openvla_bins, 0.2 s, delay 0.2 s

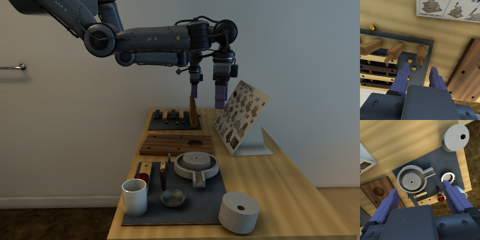R 133 -62 849, 1 95 32, -24 31 -92, 94. L 79 -139 1470, 1 95 32, -1 32 -95, 44. Base. Camera 528, -1 -95 -32

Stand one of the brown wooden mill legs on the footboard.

128 128 128 128 128 128 255 128 135 130 128 126 127 119 128 128 128
